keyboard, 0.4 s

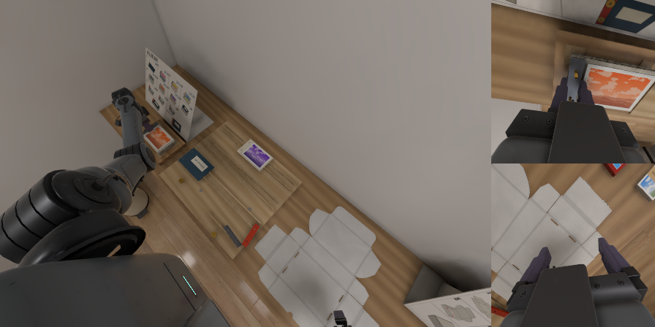R 310 736 -258, 33 94 4, 15 -2 -99, 94. L -511 792 561, 0 100 0, 71 0 -71, 23. Base. Head 47 66. Camera 867, 0 91 41, 100 0 0

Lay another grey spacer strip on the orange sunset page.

L> z15
